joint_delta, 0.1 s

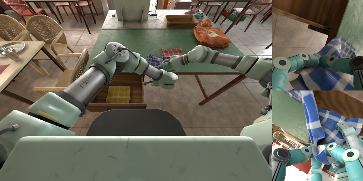R joints 84 54 -100 95 -66 41 18, 557 -163 935, 24 73 -64, -97 23 -11, 1, tips 0 -9 143, 8 4 143, -8 2 143. L joints 87 -18 -120 79 -157 99 131, 538 -124 846, 65 18 -73, 42 72 55, 3, tips 0 12 141, 8 -3 139, -8 -3 139. Torso joints 369. Base. Head 0 58. Camera 95 -3 1389, 53 0 -85, 0 -100 0

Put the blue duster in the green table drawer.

R500500500500500500500525t500521485i470483473m529485475 L501500500502500501501497t500489495i484508490m516508491 B500500500 E499499
